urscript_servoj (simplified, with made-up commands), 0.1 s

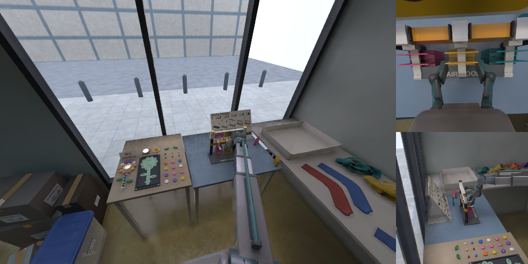R joints 24 86 101 101 13 -61 -27, 759 -271 62, 47 0 -89, -2 -100 -1, 61. Torso joints 619. Base. Camera 40 151 823, 78 -17 -60, -22 -98 0
servoj([0.4224, 1.5030, 0.101, 0.101, 0.2196, -1.0659, -0.4693])
rq_move(92)
set_torso([0.619])
set_base([0.000, 0.000, 0.0000])

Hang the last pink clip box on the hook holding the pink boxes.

servoj([0.4663, 1.5483, 0.093, 0.093, 0.2515, -1.1193, -0.5411])
rq_move(84)
